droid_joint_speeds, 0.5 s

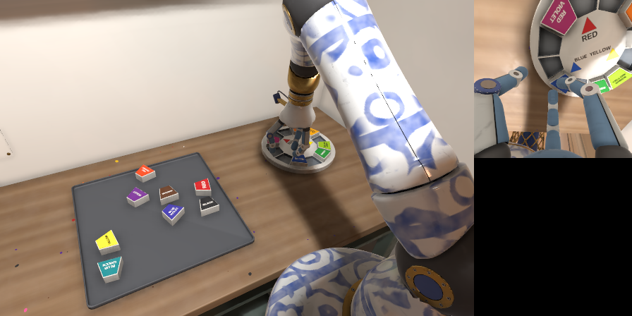R joints -10 47 -39 95 35 51 73, 536 -147 864, -1 0 -100, -43 -90 1, 39, tips 0 -53 147, 13 8 146, -13 8 147. Torso joints 524. Base. Camera -7 309 1385, 69 -36 -63, -45 -89 3

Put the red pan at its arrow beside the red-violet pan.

[-0.56, -0.12, 0.07, 0.18, -0.07, -0.13, 0.31, 0.72, 0.000, 0.000, 0.000, 0.000, 0.000, 0.000, 0.000, 0.000, 0.000, 0.000, 0.000, 0.000, 0.000]
